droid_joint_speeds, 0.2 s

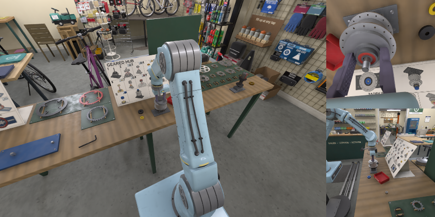R joints 7 32 -1 97 -15 60 -24, 580 -65 117, -1 0 -100, 0 100 0, 38. Torso joints 531. Camera 14 151 641, 65 -29 -71, -41 -91 0

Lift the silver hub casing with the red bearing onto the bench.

[-0.01, -0.10, 0.00, -0.06, -0.06, 0.20, -0.05, 1.00, 0.001]
